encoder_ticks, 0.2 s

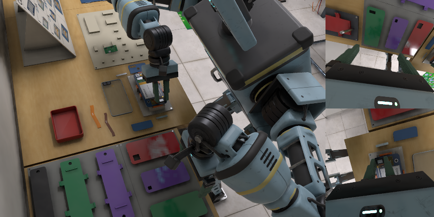R joints 127 31 -87 134 -90 67 15, 339 -6 44, 1 41 -91, 100 0 1, 23. L joints 136 69 -74 123 110 -111 58, 391 327 152, 0 0 -100, 0 -100 0, 110. Torso joints 319. Base. Camera 654 612 867, -29 -55 -79, -93 35 9
3495,2403,1053,3574,1021,2811,2213,23,3590,2836,1211,3448,3302,788,2710,110,319,0,0,2048

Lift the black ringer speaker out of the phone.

3495,2403,1053,3574,1021,2812,2213,19,3590,2836,1211,3448,3302,788,2710,110,319,0,0,2048
